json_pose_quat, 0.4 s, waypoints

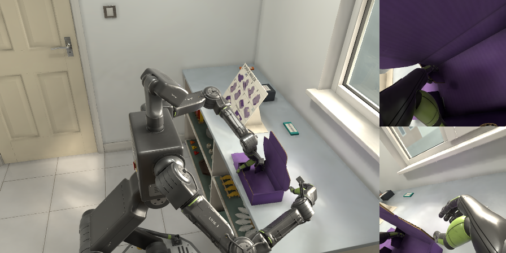R 589 -165 894, -4 87 -50, 100 3 -1, 31, tips 15 24 124, 21 70 125, 4 70 125, -12 71 122, -28 73 109. L 487 87 790, -31 12 -94, -93 -23 28, 96, tips 13 21 117, 26 -128 110, 2 -111 122, -12 -113 118, -28 -109 99. Base. Camera -123 -1035 1905, 22 80 -56, 97 -25 1
{"right": {"position": [0.589, -0.165, 0.894], "rotation": [0.364, -0.604, -0.620, -0.343], "gripper": 0.031, "thumb": [0.015, 0.024, 0.124], "index": [0.021, 0.070, 0.125], "middle": [0.004, 0.070, 0.125], "ring": [-0.012, 0.071, 0.122], "little": [-0.028, 0.073, 0.109]}, "left": {"position": [0.487, 0.087, 0.790], "rotation": [0.051, 0.768, -0.618, -0.163], "gripper": 0.096, "thumb": [0.013, 0.021, 0.117], "index": [0.026, -0.128, 0.110], "middle": [0.002, -0.111, 0.122], "ring": [-0.012, -0.113, 0.118], "little": [-0.028, -0.109, 0.099]}, "base": [0.000, 0.000, 0.000]}

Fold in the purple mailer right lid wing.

{"right": {"position": [0.586, -0.183, 0.893], "rotation": [0.364, -0.602, -0.623, -0.342], "gripper": 0.032, "thumb": [0.015, 0.023, 0.125], "index": [0.021, 0.071, 0.125], "little": [-0.028, 0.074, 0.109]}, "left": {"position": [0.486, 0.088, 0.787], "rotation": [0.047, 0.769, -0.615, -0.166], "thumb": [0.015, 0.019, 0.119], "index": [0.021, -0.120, 0.115], "middle": [0.004, -0.113, 0.121], "ring": [-0.012, -0.114, 0.118], "little": [-0.028, -0.111, 0.098]}, "base": [0.000, 0.000, -0.001]}
